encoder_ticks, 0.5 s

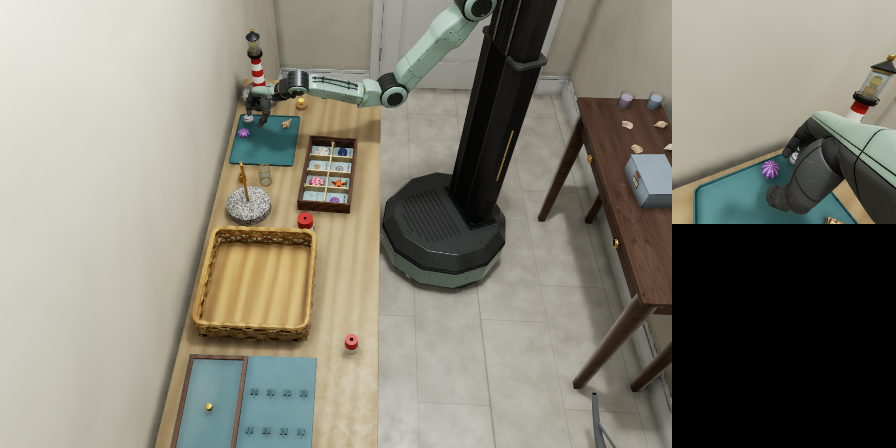R joints 7 32 80 -29 -74 70, 799 -175 119, 39 4 -92, 31 -95 9, 32, tips 19 21 149, 19 92 150, 8 52 90, -13 48 80. Torso joints 633. Base. Camera 1041 1440 1522, -20 -59 -79, -94 33 0
2133,2410,2953,1719,1208,2842,32,19,21,149,19,92,150,8,52,90,-13,48,80,633,0,0,2048

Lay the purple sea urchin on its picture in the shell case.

2156,2483,2737,1685,1268,3043,32,19,20,149,19,92,150,8,52,90,-13,48,80,633,0,0,2048
